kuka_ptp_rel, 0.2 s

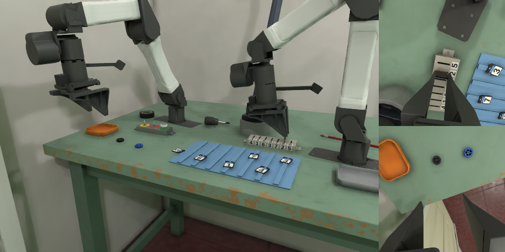R joints 1 29 70 85 90 0, 399 -296 118, -6 -1 -100, -1 100 -1, 75. L joints 85 0 124 65 89 6, 68 128 45, -3 17 -99, 98 20 0, 23. Camera 808 373 298, -74 -60 -30, -63 78 -2

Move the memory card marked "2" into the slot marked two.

L: PTP_REL {A1 -0.44, A2 0.77, A3 1.04, A4 -1.65, A5 0.00, A6 -0.27}
L: GRIP(18.3)
